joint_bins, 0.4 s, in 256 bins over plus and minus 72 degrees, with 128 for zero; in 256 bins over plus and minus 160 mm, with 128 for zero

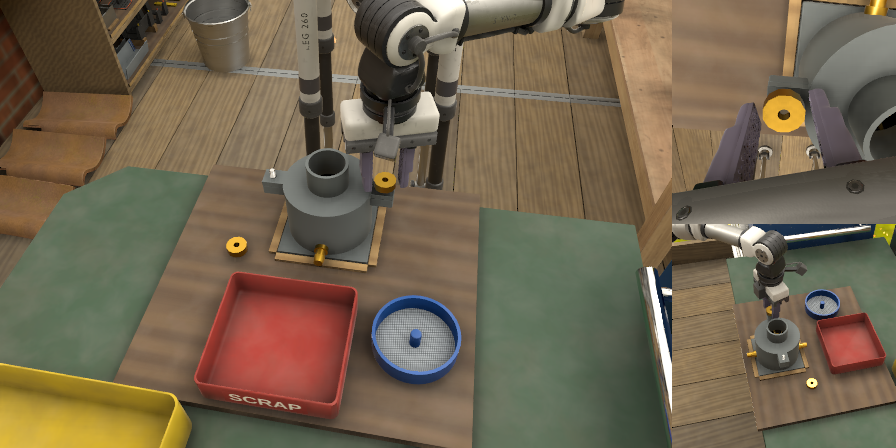R joints -61 104 73 112 70 100 -66, 670 18 127, 0 0 -100, 20 -98 0, 38. Torso joints 500. Camera 1198 7 665, -64 -7 -77, -7 100 -3

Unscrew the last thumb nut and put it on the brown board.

129 128 128 127 128 129 211 88 128
